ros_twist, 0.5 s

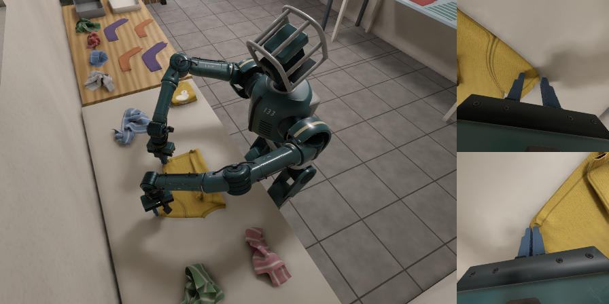R 521 -137 880, 1 -1 -100, -79 61 -1, 2. L 607 105 883, 0 -1 -100, 100 0 0, 33. Base. Camera 602 683 1879, -29 -57 -77, -90 44 1

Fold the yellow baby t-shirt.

right_twist: {linear: {x: 0.000, y: 0.000, z: 0.000}, angular: {x: 0.00, y: 0.00, z: 0.00}}
right_gripper: {position: 0.004}
left_twist: {linear: {x: 0.000, y: 0.000, z: -0.009}, angular: {x: 0.00, y: 0.00, z: 0.00}}
left_gripper: {position: 0.033}
cmd_vel: {linear: {x: 0.000, y: 0.000}, angular: {z: 0.000}}
